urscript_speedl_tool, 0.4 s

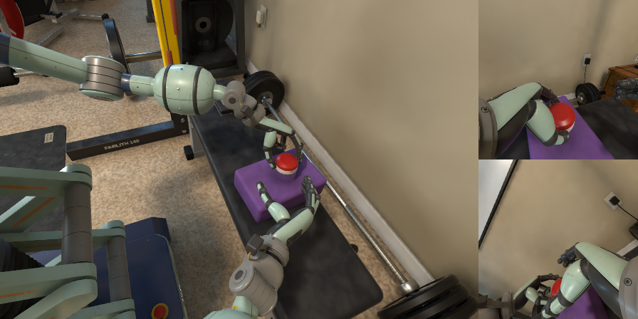R 120 445 312, -14 8 99, 99 0 14, 89, tips 15 -5 125, 21 99 126, 4 99 125, -13 99 122. L 144 517 437, 18 82 -54, -95 1 -31, 56, tips 16 -20 124, 23 -91 125, 6 -90 125, -10 -43 56. Camera 1043, 4 76 65, 100 -5 0

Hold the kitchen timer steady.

speedl(in_tool([0.000, 0.000, 0.000, 0.00, 0.00, 0.00]), a=5) # right
rq_move(19) # right
set_thumb([0.000, 0.000, 0.000]) # right
set_index([0.000, 0.000, 0.000]) # right
set_middle([0.000, 0.000, 0.000]) # right
set_ring([0.000, 0.000, 0.000]) # right
speedl(in_tool([-0.001, 0.001, -0.001, 0.00, 0.00, 0.00]), a=5) # left
rq_move(147) # left
set_thumb([-0.004, 0.010, 0.003]) # left
set_index([0.002, -0.003, -0.002]) # left
set_middle([-0.001, -0.004, -0.002]) # left
set_ring([0.000, 0.000, 0.000]) # left
